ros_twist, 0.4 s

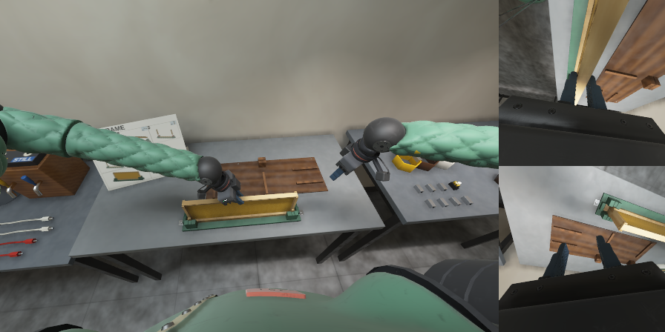R 486 -387 285, 19 9 -98, -45 89 0, 50. L 505 -35 165, -3 -44 -90, 100 -7 0, 18. Head -9 50. Camera 138 -16 807, 63 -10 -77, -15 -99 0

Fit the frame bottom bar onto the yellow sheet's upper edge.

right_twist: {linear: {x: 0.000, y: 0.000, z: 0.000}, angular: {x: 0.00, y: 0.00, z: 0.00}}
right_gripper: {position: 0.050}
left_twist: {linear: {x: -0.002, y: -0.002, z: -0.003}, angular: {x: 0.00, y: 0.00, z: 0.00}}
left_gripper: {position: 0.041}
head: {pan: 0.00, tilt: 0.00}
